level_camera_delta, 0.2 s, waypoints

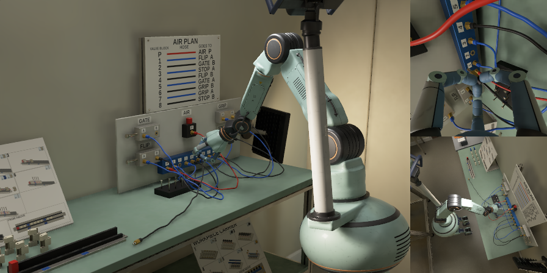R -27 541 2116, -69 62 37, 6 56 -83, 8, tips 0 -12 129, 12 4 132, -11 4 132. Base. Camera 659, 0 21 98, 100 -1 0

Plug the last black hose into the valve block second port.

R473540519512486506492t500502499i487496490m513496490
